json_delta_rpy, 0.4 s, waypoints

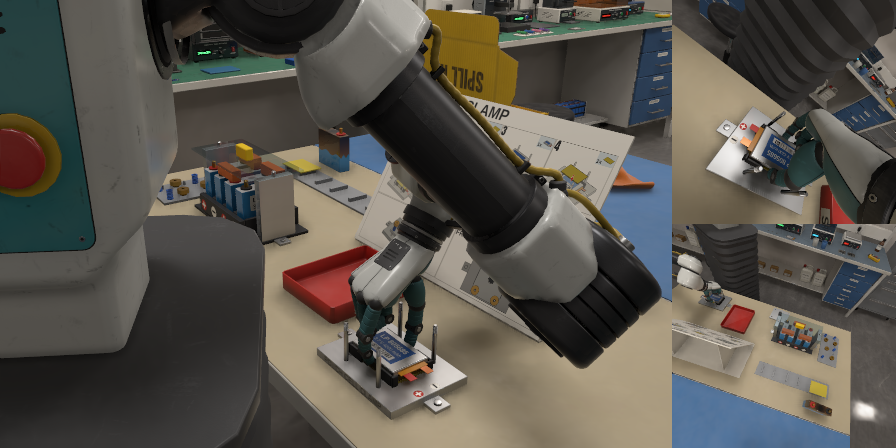R 246 -305 35, 0 0 -100, -49 87 0, 34, tips 15 13 125, 15 78 126, 6 45 63, -10 43 56, -22 42 51. Base. Camera -466 -186 514, 92 -7 -40, -8 -100 -1

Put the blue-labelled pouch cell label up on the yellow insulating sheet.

{"arm": {"position": {"x": -0.1, "y": 0.0, "z": -8.2}, "rotation": {"roll": -0.2, "pitch": -0.1, "yaw": -0.8}, "grip": 0.20, "thumb": {"thumb_x": 1.2, "thumb_y": 18.8, "thumb_z": -2.9}, "index": {"index_x": 1.7, "index_y": -18.7, "index_z": -3.1}, "middle": {"middle_x": 0.0, "middle_y": 0.1, "middle_z": 0.0}, "ring": {"ring_x": -0.3, "ring_y": -0.6, "ring_z": -0.2}, "little": {"little_x": 0.7, "little_y": -1.0, "little_z": 0.7}}, "base": {"forward": -0.2, "left": -0.3, "turn_left": 0.0}}
